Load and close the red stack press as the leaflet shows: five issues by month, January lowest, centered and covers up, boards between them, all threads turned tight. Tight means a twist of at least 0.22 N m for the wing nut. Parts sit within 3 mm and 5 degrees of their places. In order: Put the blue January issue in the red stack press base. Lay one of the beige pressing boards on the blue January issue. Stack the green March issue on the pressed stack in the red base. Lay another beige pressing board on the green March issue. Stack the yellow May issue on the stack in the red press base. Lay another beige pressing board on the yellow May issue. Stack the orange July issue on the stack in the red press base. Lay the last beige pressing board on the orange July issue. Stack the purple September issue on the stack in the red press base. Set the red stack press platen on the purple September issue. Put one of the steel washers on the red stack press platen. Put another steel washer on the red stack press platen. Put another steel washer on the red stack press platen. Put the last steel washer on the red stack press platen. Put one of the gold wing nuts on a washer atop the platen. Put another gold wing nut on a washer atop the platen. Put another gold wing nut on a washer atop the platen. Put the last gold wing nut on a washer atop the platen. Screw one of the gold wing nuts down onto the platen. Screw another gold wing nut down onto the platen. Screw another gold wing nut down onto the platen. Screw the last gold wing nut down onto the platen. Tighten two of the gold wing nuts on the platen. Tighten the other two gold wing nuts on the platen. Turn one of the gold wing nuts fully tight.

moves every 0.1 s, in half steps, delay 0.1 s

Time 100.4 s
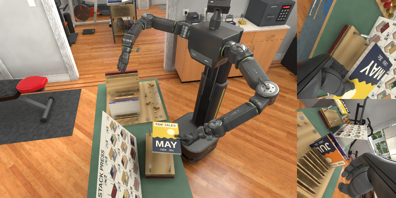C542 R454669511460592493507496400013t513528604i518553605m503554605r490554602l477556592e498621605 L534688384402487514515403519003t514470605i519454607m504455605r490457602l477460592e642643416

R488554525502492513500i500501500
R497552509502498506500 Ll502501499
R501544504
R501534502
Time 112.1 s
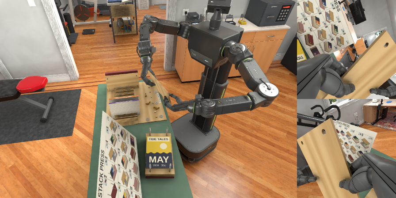C542 R508644440565564459429531436000t512533605i516546605m504544605r490541601l477541592e501607550 L524651422441483579576454547009t513472605i517450605m504450605r489450602l477449592e641645417

Lt500495500i500505500m500505500r500505500l500506500
Lt500500499i500501500m500505500r500501500
Lt501492497i500504498m500501499r500501499l500504500
Lt502480492i500509496m500503498r501503499
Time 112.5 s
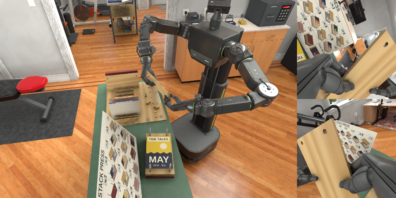C542 R508644440565564459429531436000t512533605i516546605m503544605r490541601l477541592e501607550 L523651422441483579576454547003t513470605i517454606m503454606r489454603l477455592e640644416

Lt504470485i499514493m500505496r501504498l500502499
Rm501494497 Lt504469484i499515493m500507496
Li499516492l501502499
hold
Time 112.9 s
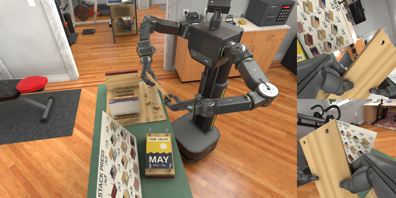C542 R508644440565564459429531436000t512533605i516547605m503544605r490540601l477541592e501607550 L523651422441483579576455547000t513467604i515454605m503455605r490455602l476457592e640645416

hold
Rt498519491i501485493m500495497r500498499
Rt498507497i501495498m500498499r500499500
Rt499500500i498500500m500501500r500501500
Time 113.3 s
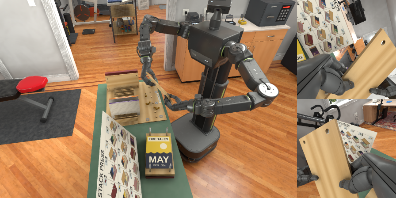C542 R508644440565564459429531436000t513532605i518547606m504544605r490540601l477541592e501607550 L523651422441483579576455547000t514468604i519455605m503455605r490455601l477457592e640645416

Rt499500500i495501500m500502500r500502500l500502500
Rt499499500i498502500m500503500r500503500l500503500
Rt499498500i499502500m500503500r500503500l500504500 L501498504
Rt499495499i500505499m500506500r500507500l499506500
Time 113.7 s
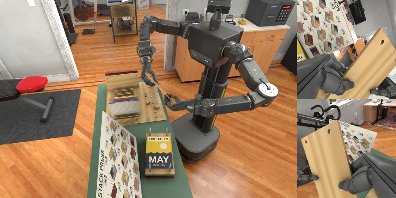C542 R508644440565564459429531436005t513530605i516549606m504546605r490542601l477543592e501607550 L523651422441483579576454547000t514467604i519454605m503455604r490456601l478457592e640645416

Rt500493499i501508499m500508500r500507500l500511500
Rr500508501 Lt501471485i497517492r500501500
Rt500497500i501503500r500508501l500507500
Ri501499500l500504500
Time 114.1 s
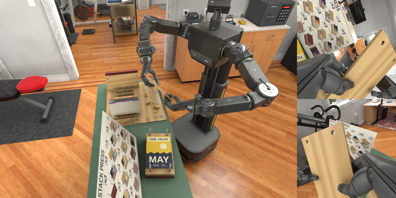C542 R508644440565564459429531436018t512524604i517556605m504553605r490549601l476553592e501607550 L523651422441483579576454547000t514467604i519454605m503455604r490456601l478458592e640645416

Ri501497500r500503501
Li497518491r500502499
R501498504
R499496506 L502498503
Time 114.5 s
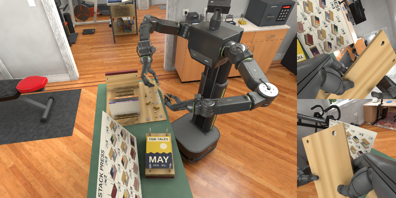C542 R508644440565564459429531436019t512523604i518555605m504555605r490555602l476556592e501607550 L523651422441483579576454547000t514467604i519454605m503455604r490456602l478458592e640644416

R492488510 L503498501
R481480515 L505500497
R468476524500496507500 L510506486505496497500
R456478531502492513500 L512516475510492493500
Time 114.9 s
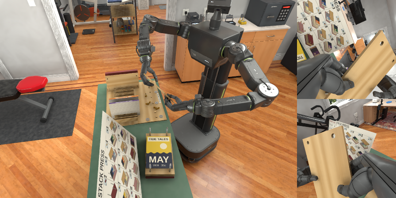C542 R506642441565564459429531436019t512523604i518555605m504555605r490555602l476556592e501607551 L524651422441483579576454547000t514467604i518454605m503455604r490456601l478458592e641645417

R446494535502480529500 L511532459520484487500
R439514535505468544500e495512503 L509544449527476480500
R435536535507458558500e496516501 L505554442534470475500
R433548537508454567500e494518502 L503558438537466473500
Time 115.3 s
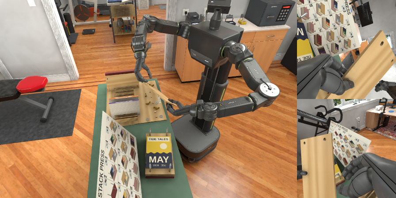C542 R497641446558574466432521430019t512523604i518554605m504555605r490555602l476556592e500608553 L525656415434480572568445547000t514467604i518454605m503455604r490456601l478458592e642645417

R433556537507450569500e493520504 L502560437539464472500
R434558538508450571500 L502560437540464469500t500472485i498519491
R434558538508448574500 L503562438538464470500
R435558540508448574500 L503564438536466472500
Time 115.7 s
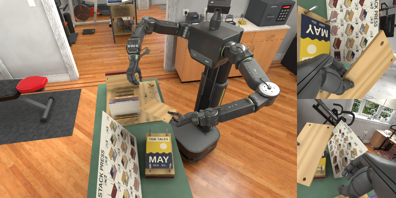C542 R485651453532593484451501413019t512523604i518554605m504555605r490555602l476556592e499610554 L525667403417478552548424544000t514467604i518454605m503455604r490456601l478458592e642643416

R435560540508448574500 L506566439536466474500
R435562540509450573500 L506566439536468474500e462482494
R435562540508450571500 L506566439533468474500
R438564540507450569500 L504560445531472475500
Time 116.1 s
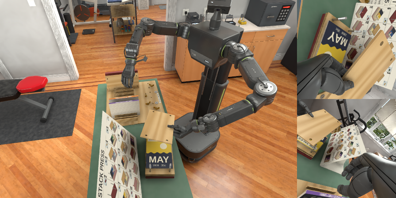C542 R472662459492599492482491402019t512523604i518554605m504555605r490555602l476556592e496614558 L525679391406484530526409533000t513467604i517454606m503455604r490456601l478458592e638641416

R445562536506456561500 L505548456525476479500
R456560531507464551500e492528517 L502532470517482486500
R472558523505476533500e496520505 L502518484509490492500
R485556514503488519500e498522497
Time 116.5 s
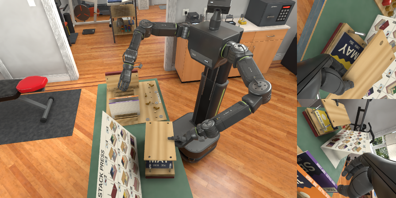C542 R461673465458590490512494401019t512523604i518554605m504555605r490555602l476556592e494620563 L525689382401492514510403520000t513467604i517454606m503455604r490456601l478458592e632639415

R495552508 L501500502502498499500
R501548504499498503500
R502540503
R502528503
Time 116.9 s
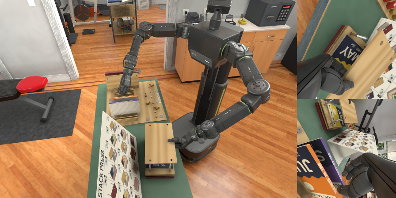C542 R458682466451587489518497402019t512523604i518554605m504555605r490555602l476556592e494623563 L525690381401494512508402518000t513467604i517454606m503455604r490456601l478458592e630638415

Lt499472485
R502506503
R502500503
hold
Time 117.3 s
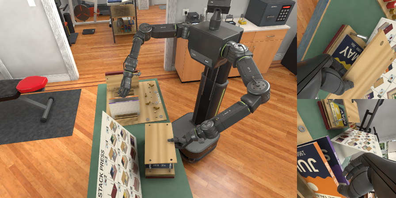C542 R458686466451587488518497402019t512523604i518554605m504555605r490555602l476556592e494625563 L525690381401494512508402518000t513467604i517454606m503455604r490456601l478458592e630638415

hold
L501504502503500498500
L501512502508502497500
L502516503511502495500
L501516504511502495500
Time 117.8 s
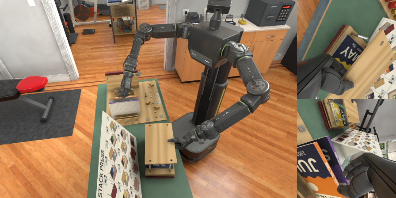C542 R458686466451587488518497402019t512523604i518554605m504555605r490555602l476556592e494625563 L525691380401495512507402516000t513467604i517454606m503455604r490456601l478458592e630638415

L501510504
L501504504
hold
hold
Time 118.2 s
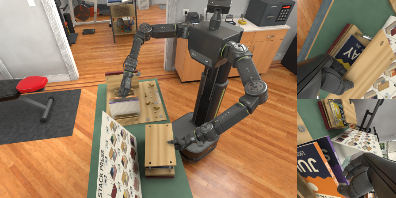C542 R458686466451587488518497402019t512523604i518554605m504555605r490555602l476556592e494625563 L525694381401496513505401511000t513467604i517454606m503455604r490456601l478458592e628639415

L501498502501500502500
L501500502
L499506503
L501510504
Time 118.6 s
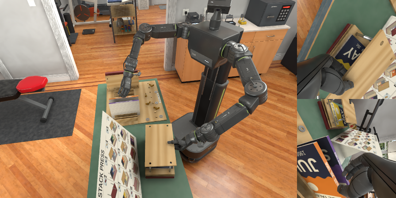C542 R458686466451587488518497402019t512523604i518554605m504555605r490555602l476556592e494625563 L525694380401496512506401511000t513467604i517454606m503455604r490456601l478458592e628640415

L501514504
L502516503
L502516503
L501512502
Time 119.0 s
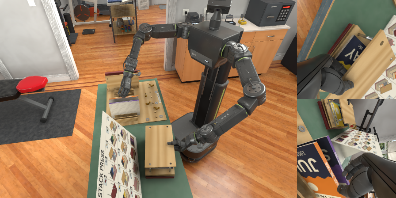C542 R458686466451587488518497402019t512523604i518554605m504555605r490555602l476556592e494625563 L525697381401496513506401511000t513467604i517454606m503455604r490456601l478458592e627642415

hold
L501502504501500502500
hold
L501496504t499473485i499520490
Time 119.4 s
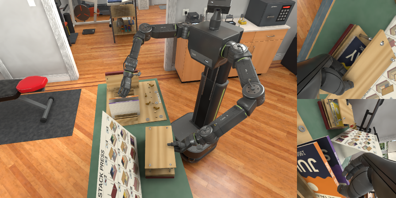C542 R458686466451587488518497402019t512523604i518554605m504555605r490555602l476556592e494625563 L525699381401495513506401510000t513467604i517454606m503455604r490456601l478458592e627643416

hold
hold
hold
R502504503 L501502502t499479490i500515493m501505498r500501500
R502512503500502500500 L501508502499500498500t499492497i500505498m501502499
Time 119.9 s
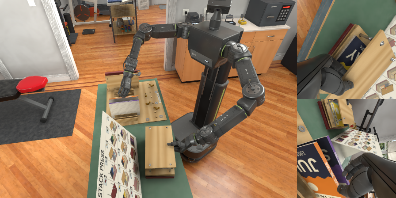C542 R458686466451587488518497402019t512523604i518554605m504555605r490555602l476556592e494625563 L525698381401495513506401510000t512467604i517454605m503455604r490456601l478458592e627644416

R502524503 L501512504t500501500i500499500m500499500r500499500l500499500
R501534502 L501512504498500494500t500501500i499498500l500498500
R502540503 L499508506500498486500t500501500i499498500m499498500r500497500l500497500
R502542503 L499502506501498476500t500501500i500498500m500497500r500497500l500497500
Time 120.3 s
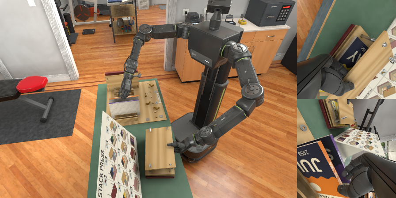C542 R458690466451587489517497402019t512523604i518554605m504555605r490555602l476556592e494627562 L525701381401497513505401511004t513470604i517452606m503453605r489455602l478457592e626644416

R501534504 L497498507502498463500t500505500i500495500m500494500r500493500l499493500
R501526504t500503500i500498500m500498500r500497500l501497500e501510487 L499498506502496456500t500508500i501491500m500492500r500492500l500490500
Rt500505500i500496500m500496500r500495500l501495500e502504492 L501498504503496450500i501491499m500492500r500492501l500491500e434436505
Rr500495500l500495500 L501500502502496448500i501495500r500494501l500493500e434454509
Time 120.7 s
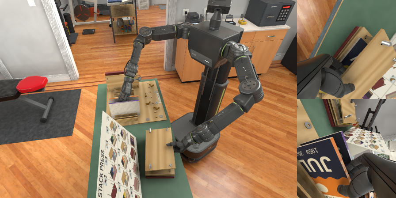C542 R458696466451587489517497402018t512524604i518554605m504554605r490554602l476556592e494631561 L525702381402515512486401509013t513473604i517447606m503448605r489449601l477450592e620636415

Rt500505500i500496500m500496500r500495500l500495500 L503502501503496446500i500499500m501498501l499493500e435472514
Rt500504500i500496500m500496500r500495500l500495500 L504504502502494448500i500502500l500495500e438488514
Rt500504500i500496500m500496500r500495500l500495500 L508506502502494458500l500496500
Rt501500500i500495500m500496500r500499499l500495500 L516510502500496471500l500499500
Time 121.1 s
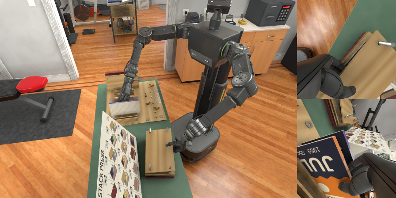C542 R458697466451587489517497402008t512529605i518549605m504550605r490549603l477549592e494630560 L525704381410543510458410507023t513478604i517442605m503442606r489443602l477441592e611629417

R504496502m500495500l500496500 L521510503501498483500i500502500l500501500e494510502
R504492502t501508498i500498499m500499500r500498499 L527510504
R504476502t502521493i499493497m500498498 L529510505
R502458503t503531486i499488494m500496496r500498499 L531506504l500501500
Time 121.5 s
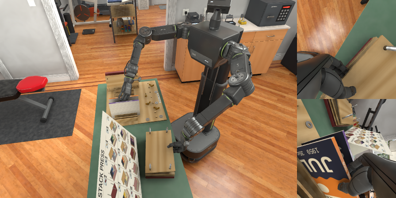C542 R458696466451587489517497402006t513527605i518546606m504546606r490547602l477544592e494630560 L528706381417554509446416506022t513478604i517443605m503443606r489442603l477440592e609630417

R502434503t503530485i499486494m500493496r501496498 L527502504e523510492
R503416505t503529485i499484493m500491496r501494498 L521500503
R504394502t503528486r501495498e502450511
R504382502e504444509 L507498503i500499500
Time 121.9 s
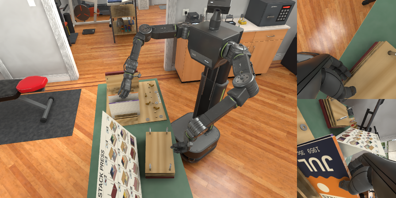C542 R458687466451587489517497402003t513532604i520547606m503548605r490547602l477544592e494626562 L533707381417555509446416506022t513478604i517444605m503443606r489443603l477441592e614630416

R502374503r500495498e505444508
R502378503e507452507
R502396503e508462505
R502422503
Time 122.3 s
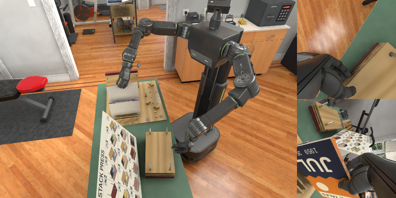C542 R458667466451587489517497402003t514530605i524545605m503547605r490547602l477544592e495616565 L533708381417555509446416506022t513478604i517443605m503443606r489443603l477441592e614630416

R502454503t502530484i492485492
hold
hold
hold
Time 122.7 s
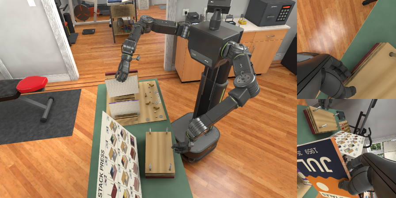C542 R458657466451587489517497402003t513530605i523545605m503547605r489547602l477544592e495612565 L534707381417555509446416506022t513478604i517443605m503443606r489443603l477441592e614630416

hold
R511494498498506494500t503530485i494484492r501494498 L505494504501500509500
R522490493497512485500 L512488504501500521500
R540482484496522472500 L519482504504500538500
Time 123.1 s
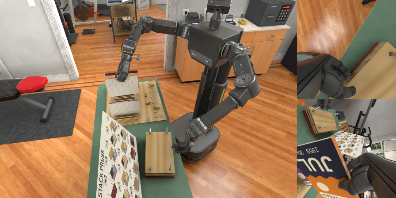C542 R459657466453588489515496401003t513530605i520546605m503546605r490546602l477544592e496612565 L534707381415553509448415506022t513478604i517443605m503443606r489443603l477441592e615630416

R556474476495530460500 L528476506504500554500
R567470471493538449500 L530470506504504564500
R570468469493542445500 L529464505497508569500
R565470472492544441500e514484467 L524460504486516566500
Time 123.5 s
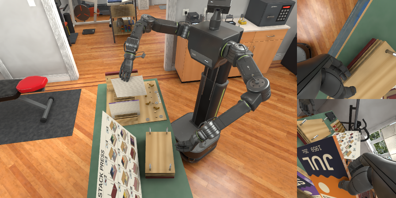C542 R469653461474596493496492400003t514530605i518547605m503546605r490544601l477544592e497610561 L537703382404524511476403503022t513478604i517443605m503443606r489443603l477441592e629634415

R558474476492542441500 L518456502472524564500
R551478479492542441500 L514452503463530560500
R547480481492542441500 L510450505454532558500
R546480482492544441500t501530485i498483492 L505444511453532557500
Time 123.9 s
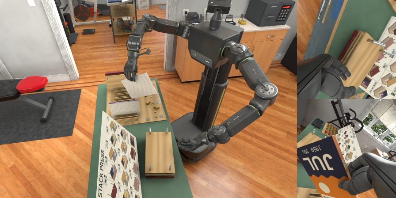C542 R480649456507599491467494406003t514531604i518547605m503546605r490544601l477544592e499607557 L539694383404491525514403519022t513478604i517443605m503443606r489443603l477441592e642644417

R547482484492544441500 L500438519451532553500t500501500l500499500
R547482484492544441500 L495424539450532547500
R547482484491542442500e501498494 L488410558450530540500i500499500m500499500r500499500
R546482487491542442500 L483396576449530536500t500501500
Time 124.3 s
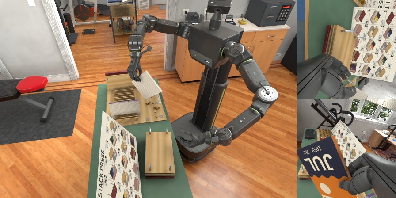C542 R489646452537591481444506418003t513531604i518547605m503546605r490544601l477544592e499607555 L539683387416474547546420539023t513479604i517443605m503443606r489443603l477440592e645651419

R546484487492542443500 L479386585449528531500t500501500l500499500
R548488483493540445500 L480386590451526527500i500499500r500499500
R550492477494536451500 L479394585454524525500
R552500471496526464500 L484414568464520521500
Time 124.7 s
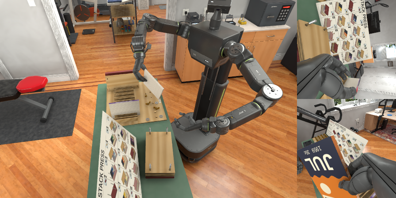C542 R497643448558573464430523433003t513531604i518547606m503546605r490544601l477544592e499606555 L536664402429478567565443550025t512479604i517442605m503442606r489441603l477440592e649649419

R551506464496516476500 L490436550474516515500
R543510467497508488500e514496467 L495464529
R531510475t500529486e513496472 L498482516493504504500e495492496
R518506488e509498480
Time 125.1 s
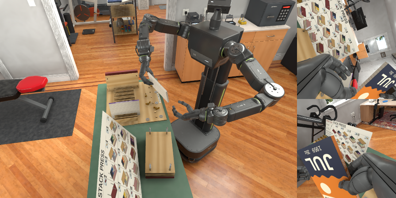C542 R506644442564564457427532439003t513531604i518547606m503546605r490544601l477544592e501606551 L535655410437483576574456552025t512479604i517442605m503442606r489441603l477440592e649647419

Re503502491
R502498503
R501498504500500500500
hold
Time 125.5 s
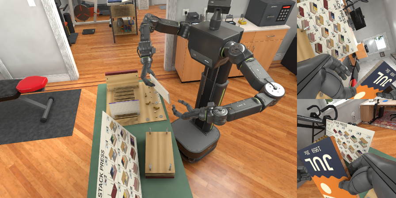C542 R507645440564564457427532439003t513531605i518547606m503546605r490544601l477544592e502605550 L535654410437483576574457552025t512479604i517442605m503442606r489441603l477440592e649646418

hold
L494500506500502500500
L489500512
L480500520499504503500
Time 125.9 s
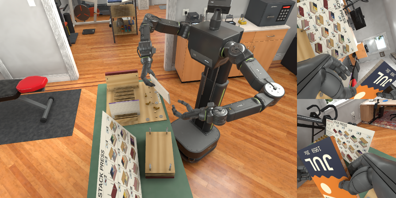C542 R507645440564564457427532440003t513531605i518547606m503546605r490544601l477544592e502605550 L534654410438482576575457551025t512479604i517442605m503442606r489441603l477440592e649646418

L473498527499504503500
L467496534
L466492539t500497500i500503500m500504500r500504500l500503500
L467488545i500502499m500502499r500505500l500505500
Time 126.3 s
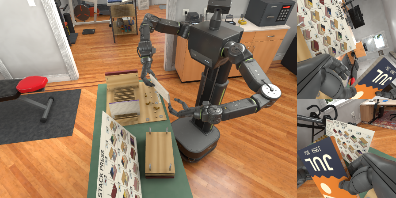C542 R507645440564564457427532440003t513531605i518547606m503546605r490544601l477544592e502605550 L529654415439482577576458550025t512479604i517442605m503442606r489441603l477440592e645647418

L467488545t501489498i500506499m500504499r500507500l500507500
L475490538t500496500i500504500m500505500l500503500
L481492526t500497500r500506500l500505500
Lt500499501i500503501m500504500r500506500l500505500
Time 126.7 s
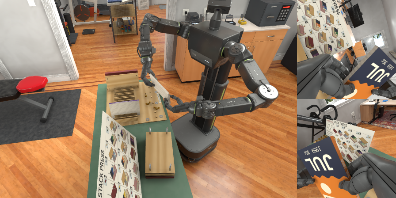C542 R507645440564564457427532440003t513531605i518547606m503546605r490544601l477544592e502605550 L524653421439482577576458550013t513472604i517447605m503447605r489448603l477446592e642648417

L498498508t500497500i500504500m500505499r500506499
Lt500496500i500505500m500505500r500506499l500505500
Lt500499500i500506500m500505500r500501499l500505500
Lt500501500i500505500m500505500l500505500
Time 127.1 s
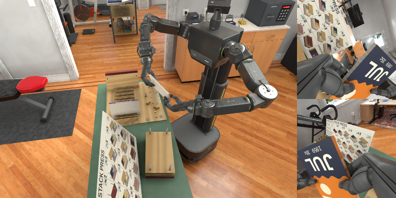C542 R507645440564564457427532440003t513531605i518547606m503546605r490544601l477544592e502605550 L523652422439482577576458550007t513472605i517451605m503452605r489454603l477452592e641648417

Rt499529486i499481491m501494497r500498499 Li500506500m500499500l500504500
Lt501490497i500504498m500502499r500501500l500504500
Lt502478492i499508496m500504498
Ri500482492 Lt503469486i499512493m501508496r501503499
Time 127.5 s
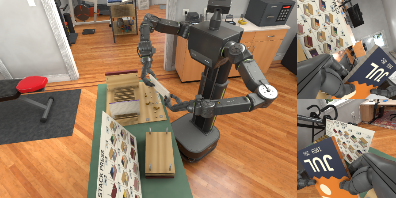C542 R507645440564564457427532439003t511531605i516547605m503546605r490545602l477544592e502605550 L523653422439482577576458550006t513473605i518455606m503454605r489454602l476456592e641648417

Lt503470486i499515493r501503499l501502499
Lm501509496r501503499l502503499
Rt500528486i499480490 Li499516493
Rt499515495i499489496m500497499r500499500
Rt499500500i501500500m500499500r500499500
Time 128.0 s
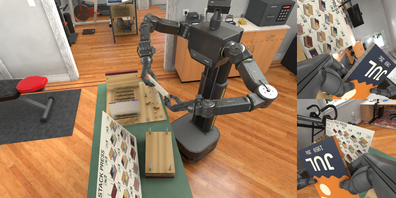C542 R507645440564564457427532440003t512532604i518548606m504546605r490544601l477544592e502605550 L523652422439482577576458550003t514470604i518454605m504455605r490455602l477457592e641648417

Rt500499500i501501500m500501500r500501500l500501500
Rt500499500i500502500m500502500r500502500l500502500
R502498503t500499499i500502499m500503499r500503500l500503500
Rt500498500i500502500m500503500r500504500l500504500
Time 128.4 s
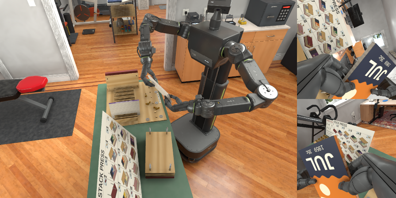C542 R507645440564564457427532440007t512529605i518550606m503548605r489545602l477545592e502605550 L524653422439482577576458550003t514471604i521454605m504455605r490456602l478458592e641648417

Rt500492499i500507499m500508500r500510500l500509500
Rt500493500i500507499m500506500r500508500
Rt500495500i500505499m500505500r500507500l500506500
Ri500501500l500506500
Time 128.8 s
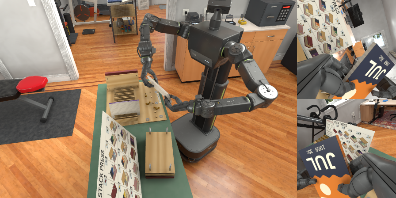C542 R507645440564564457427532440019t512524604i518556605m503554605r489554602l477552592e502605550 L523653422439482577576458550003t514471605i521454605m504455605r490456602l478458592e641648417

Ri500498500
hold
R501498504
R499496506
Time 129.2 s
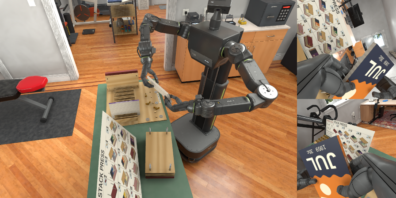C542 R507645440564564457427532440022t512522605i518556605m503556605r489557602l477558592e502605550 L523653422439482577576458550003t514471605i521454605m504455605r490456602l478458592e641648417

R492492510 L501498502
R484482515 L504498499
R471476529501498504500 L507502493502500499500i496516492l502501499
R457476545502492511500 L514510481507496496500
